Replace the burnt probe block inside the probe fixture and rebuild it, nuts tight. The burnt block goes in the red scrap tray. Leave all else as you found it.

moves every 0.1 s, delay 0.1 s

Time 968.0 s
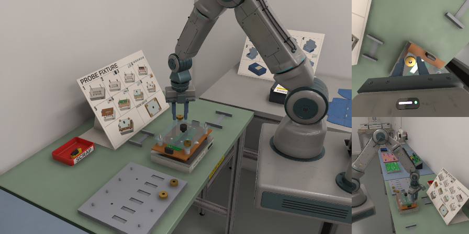C529 R503654532501600500594499534034e541527492

R500500500499438500500
R500500500500437500500
R500500500500437501500
R500500500499437500500
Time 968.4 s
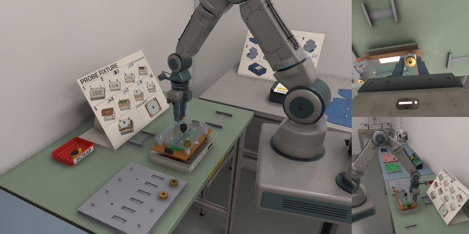C529 R503654532501600500533499595034e546526500

R500500500499438500500
R500500500500438500500
R500500500500438501500
R500499500500437501500
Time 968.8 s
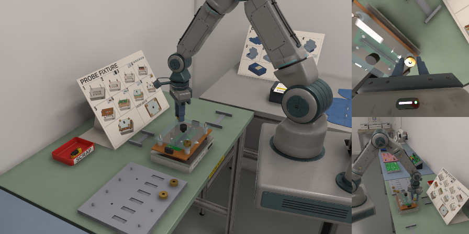C529 R503655532501600500447501585034e551527507

R500500500500437500500
R500500500500437500500
R500500500500438500500
R500500501500438500500
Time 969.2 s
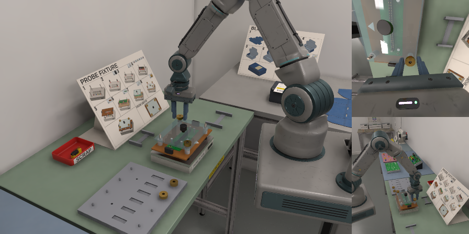C529 R503655532502600500402501522034e555528512

R501500500499438500500
R500499500499440500500
R500500500500452501500
R500500500500467501486
